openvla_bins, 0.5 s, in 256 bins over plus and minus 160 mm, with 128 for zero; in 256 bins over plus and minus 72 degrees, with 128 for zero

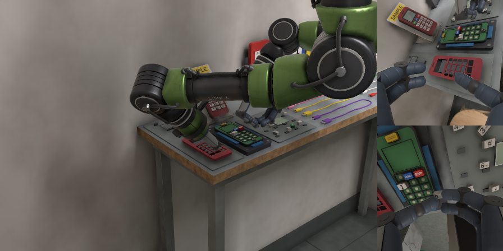R 180 1 1158, 2 93 36, 89 -18 41, 3, tips 0 -11 129, 12 11 131, -12 8 130. L 26 3 1052, 20 11 97, 69 68 -22, 40, tips 0 29 130, 12 -28 131, -12 -28 131. Base. Camera 534, -3 -90 -42

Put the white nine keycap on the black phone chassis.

122 132 123 128 129 128 0 128 128 128 128 128 128 128 128 128 128 128 128 128 128 128 81 128 128 128 128 128 128 128 128 128 128 128 128
